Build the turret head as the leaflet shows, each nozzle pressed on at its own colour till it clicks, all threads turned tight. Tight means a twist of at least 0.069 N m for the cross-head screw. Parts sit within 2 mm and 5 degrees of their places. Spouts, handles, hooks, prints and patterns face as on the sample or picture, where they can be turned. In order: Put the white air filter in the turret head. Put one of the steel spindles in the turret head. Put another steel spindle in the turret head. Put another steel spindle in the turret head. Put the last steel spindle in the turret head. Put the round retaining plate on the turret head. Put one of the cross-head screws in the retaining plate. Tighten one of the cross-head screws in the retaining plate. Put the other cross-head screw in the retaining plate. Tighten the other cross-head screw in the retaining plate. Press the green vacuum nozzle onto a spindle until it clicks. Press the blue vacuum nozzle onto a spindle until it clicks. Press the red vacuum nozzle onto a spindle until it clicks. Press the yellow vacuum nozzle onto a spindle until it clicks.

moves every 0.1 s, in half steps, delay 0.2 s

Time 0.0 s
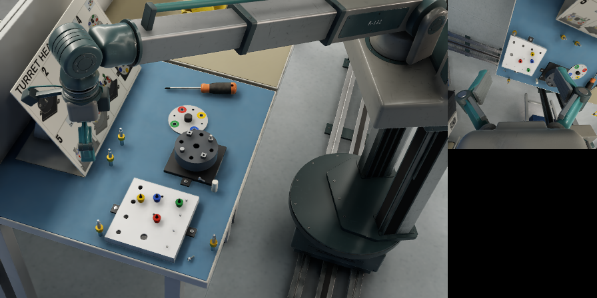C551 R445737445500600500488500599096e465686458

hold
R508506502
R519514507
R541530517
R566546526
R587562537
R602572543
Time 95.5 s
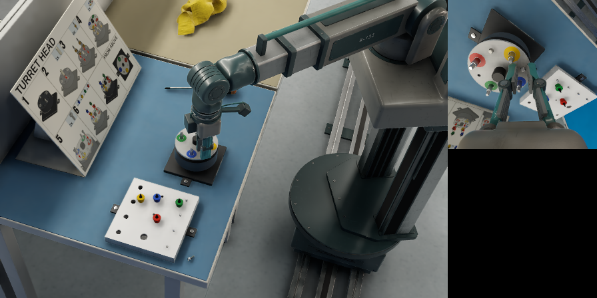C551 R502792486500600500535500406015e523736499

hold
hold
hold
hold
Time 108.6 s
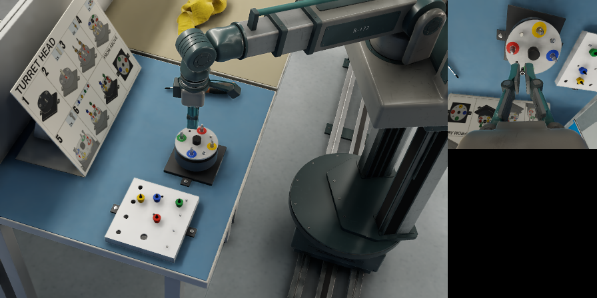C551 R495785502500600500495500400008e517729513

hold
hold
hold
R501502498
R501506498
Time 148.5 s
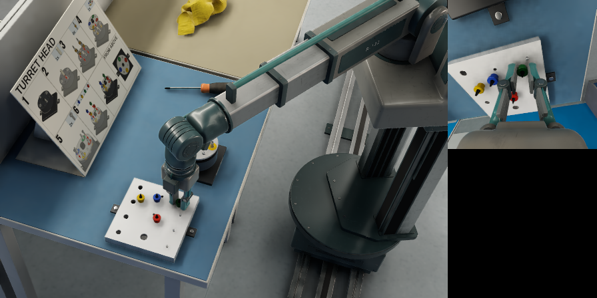C551 R489804457500600501587500450017e509746472

hold
R499482502
R500464504
R499436525
R499418550
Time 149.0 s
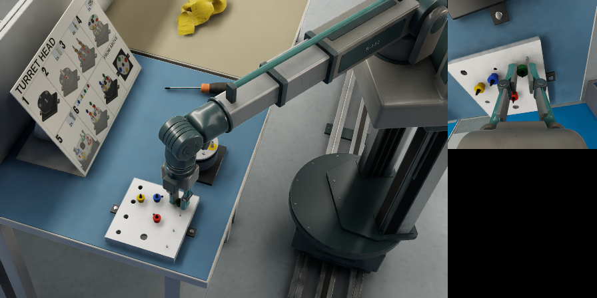C551 R489802457500600501587500450017e509744472

R498420587
R498430615
R497444632
R498450640500500500500
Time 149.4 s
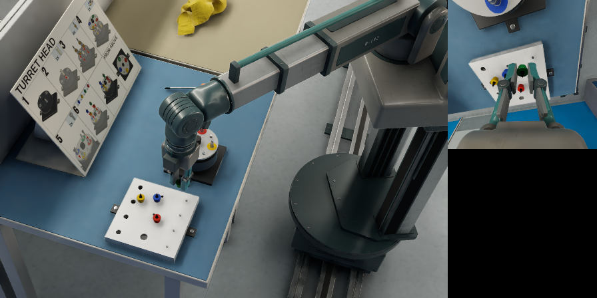C551 R489791467500600500587500450017e509734482

R498454640
R498460631
R499484601
R499508566
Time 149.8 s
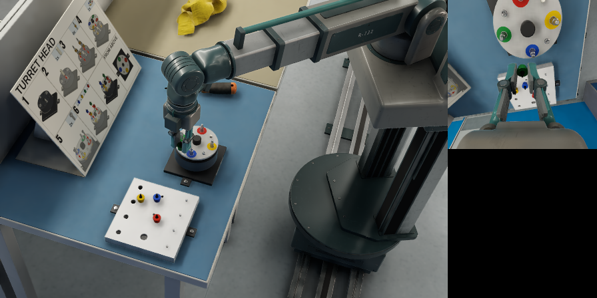C551 R489783489500600500587500450017e511728501

R499516534
hold
hold
hold
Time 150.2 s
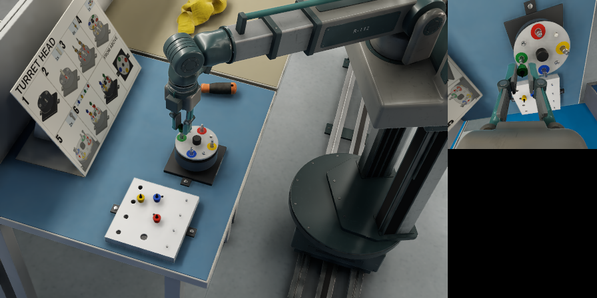C551 R489784497500600500587500450017e511729508

R500502500
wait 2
R500504500
R500510500
R498514499
R498516499
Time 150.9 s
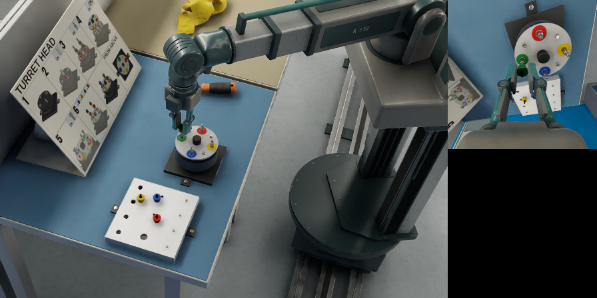C551 R489784497500600500587500450017e511729508

R500516500
R500518500
R500522500
R498524499
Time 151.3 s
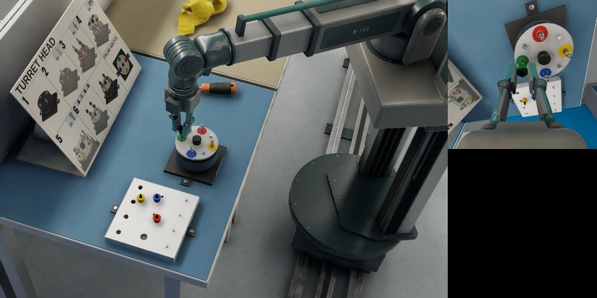C551 R489786497500600500587500450017e511731508

R498526499
R498530499500500500500
R498530499
R498532499
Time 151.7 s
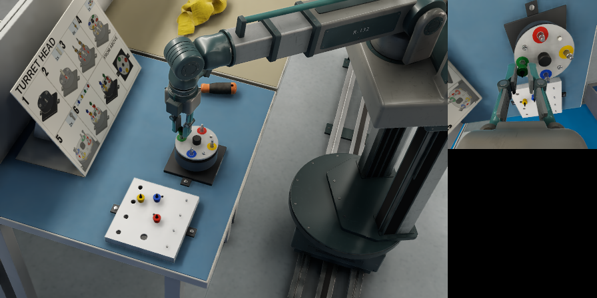C551 R489788497500600500587500450017e511732508

R498536499
R498542499
R497504498
hold
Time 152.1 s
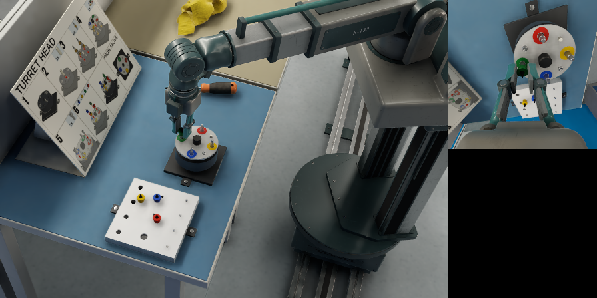C551 R489788497499600500587501450017e511732508

R498502499
R498502499
hold
hold
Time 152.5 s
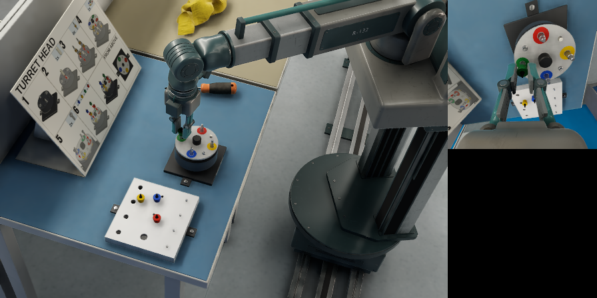C551 R489788497500600500587500450017e511732508

R498498499
R498496499
R498494499
hold
hold
R500500500500500500500
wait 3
R500500500500500500510
R500500500500500500509
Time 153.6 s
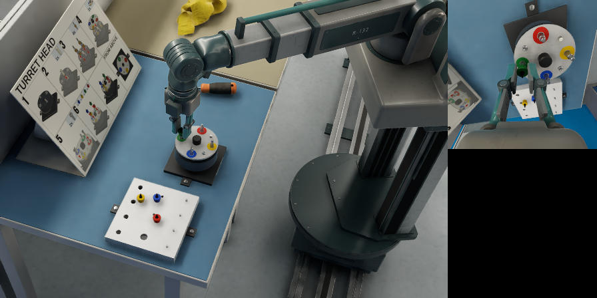C551 R489788497500600500587500450017e511732508

hold
hold
hold
hold
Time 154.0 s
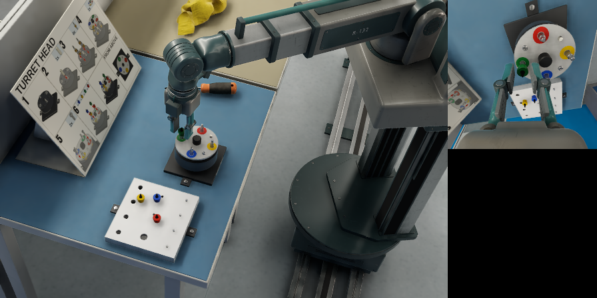C551 R488788497500600500587500450026e511732508

R500482500
R499464497499496502510
R495452485499474502500
R489456468500450500500
R480482440500426500500
R472510417500414500500
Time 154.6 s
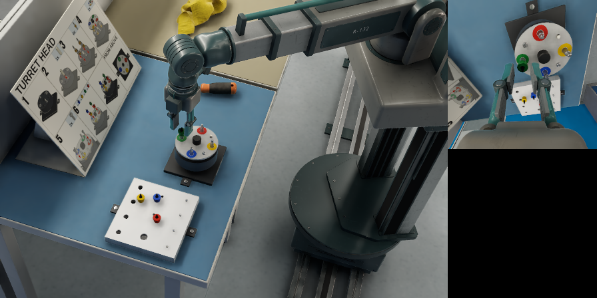C551 R488783496500600500590500455034e511727507

R468532400500406500500
R466540395500404500500
R465544392500402500500
R465544392500402500500
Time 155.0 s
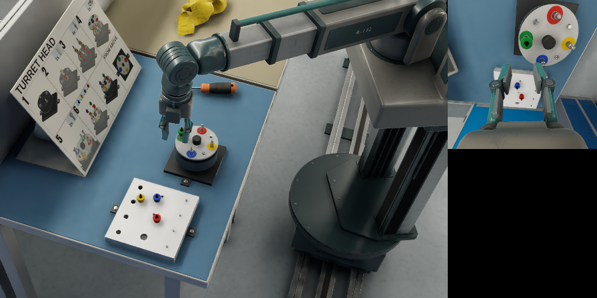C551 R484784484500600500600500499036e505729494

R464546394500402500500
R468546400500406500500
R476546426500420500500
R486542453498440499500
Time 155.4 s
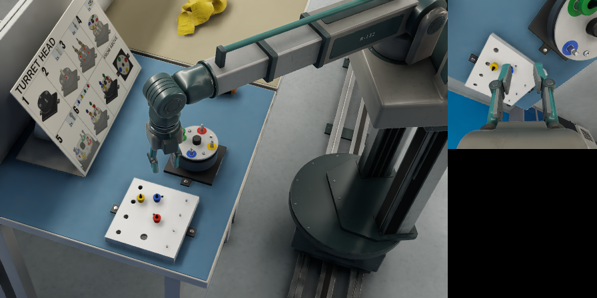C551 R478791467500600500587500550036e499735479

R492530477498462499500
R498518492
hold
R500502500
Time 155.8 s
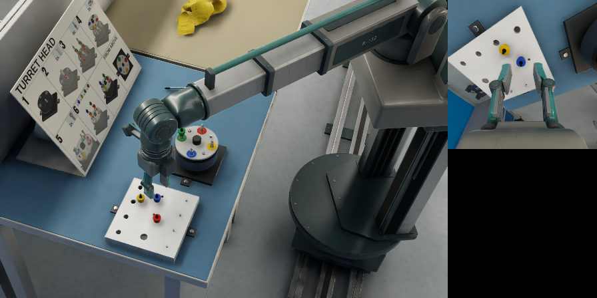C551 R476797460500600500566500575036e496740474

hold
hold
R500516500500500500494
R500530500
R500540500
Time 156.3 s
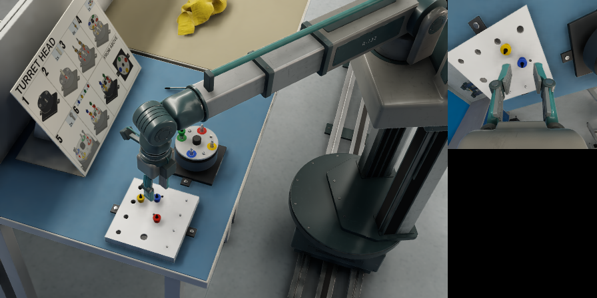C551 R476797460500600500565500576036e496740474

R500540500
R500530500
hold
hold
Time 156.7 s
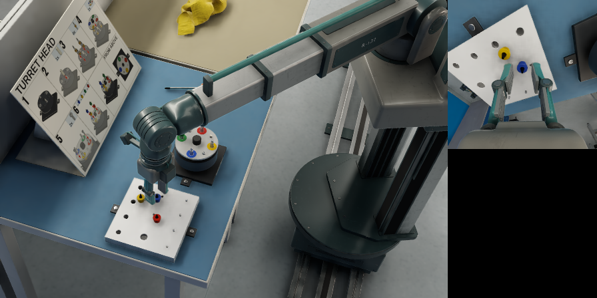C551 R476803460500600500565500576030e496745474

R500502500500500500470
hold
hold
hold
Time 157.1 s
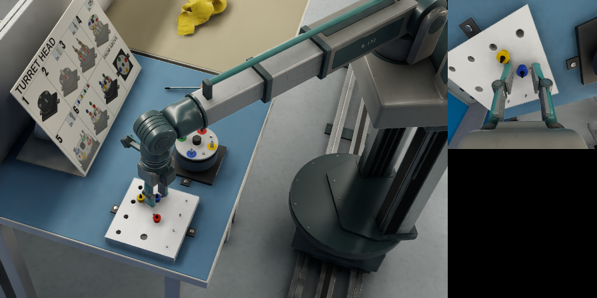C551 R476804460500600500565500576028e496746474

hold
hold
hold
hold
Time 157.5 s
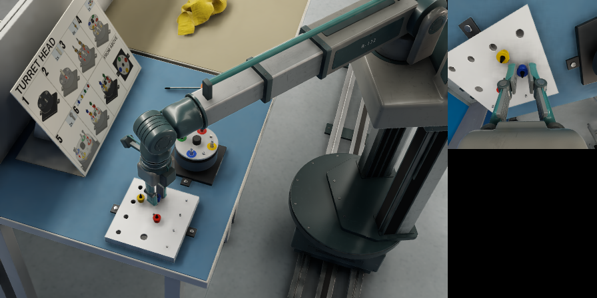C551 R476804460500600500565500576017e496746474

R500486500
R502472504
R512454519
R527440537
R544434560
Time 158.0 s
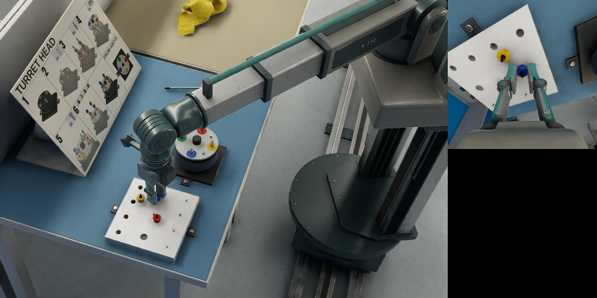C551 R476802460500600500565500576017e497743474

R557434577
R563434587
R566436589
R564440585
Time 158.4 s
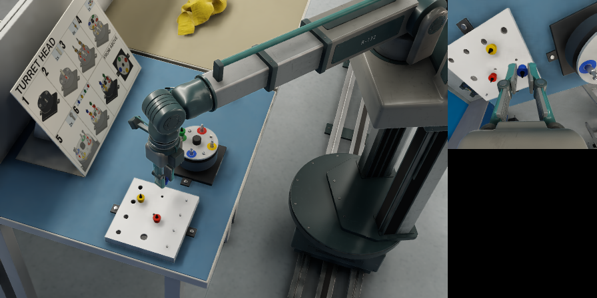C551 R482792469500600500565500576017e505734484

R560450581
R544476560
R529500538
R513512517
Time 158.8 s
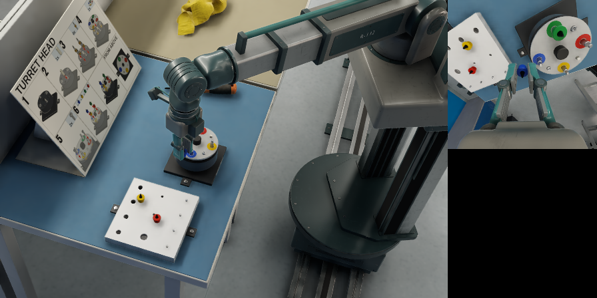C551 R492783482500600499565500576017e514727496

hold
R501506503
hold
hold
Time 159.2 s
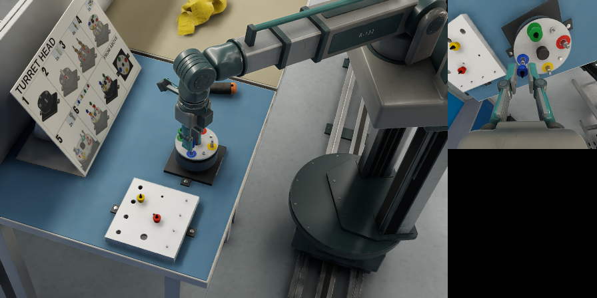C551 R495784485500600500565500576017e516729498

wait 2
R500504500
R501510498
R501514498
R501516498
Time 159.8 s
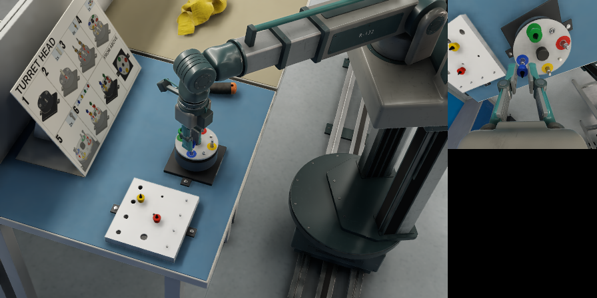C551 R495784485500600500565500576017e516729498

R500516500
R500516500
R500522500
R501526498500500500500
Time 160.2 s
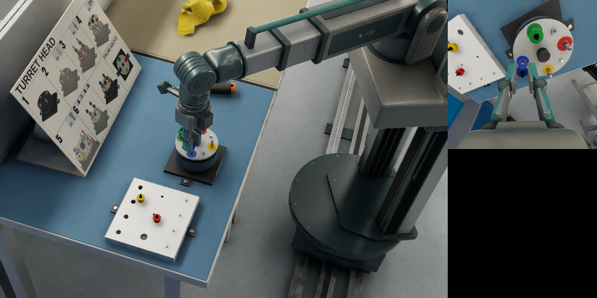C551 R495786485500600500565500576017e516730498

R501526498
R501530498
R501532498
R501530498
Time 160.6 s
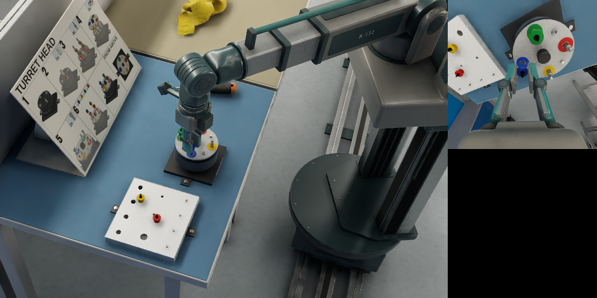C551 R495788485499600500565501576017e516732498

R501536498
R501540498
R497502498
R498502499
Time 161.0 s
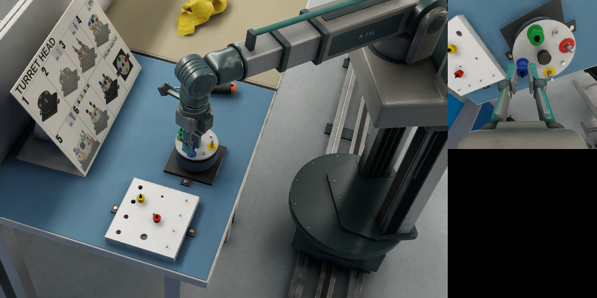C551 R495788485499600499565501576017e516732498

hold
hold
hold
hold
R501498498
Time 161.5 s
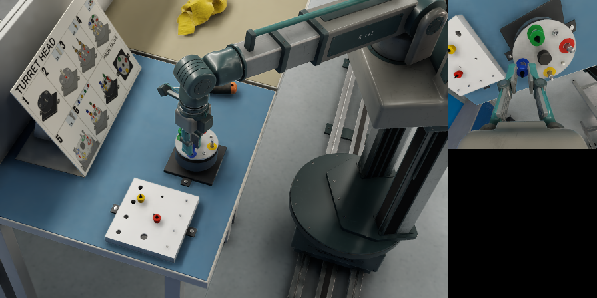C551 R495788485500600500565500576017e516732498

R501496498
hold
hold
R500500500
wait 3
R500500500500500500510
R500500500500500500509
hold
hold
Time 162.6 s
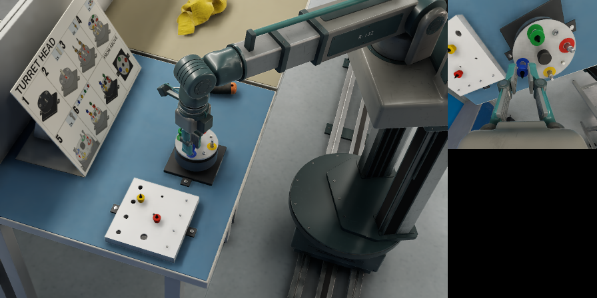C551 R495788485500600500565500576017e516732498

hold
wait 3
R500484500
R499468497500500500510
R494450483
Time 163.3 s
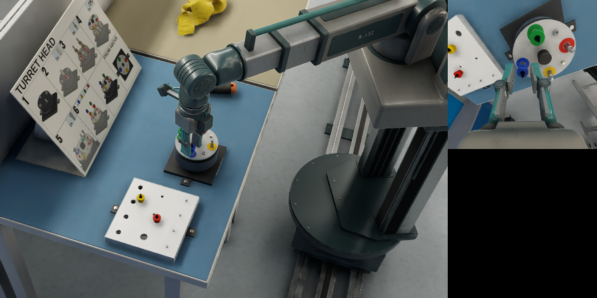C551 R495788485500600500565500576026e516732498

R484444463
R470456432
R457474406
R450490388
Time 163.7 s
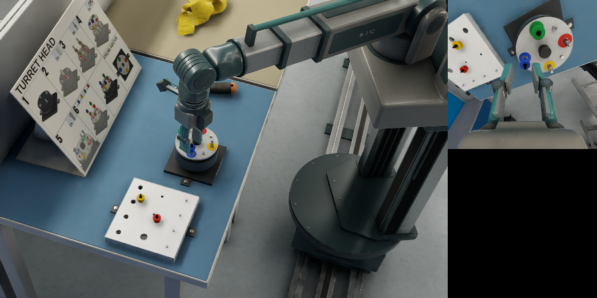C551 R494781482500600500565500576036e514725494

R447498379
R445504376
R446510378
R450530390
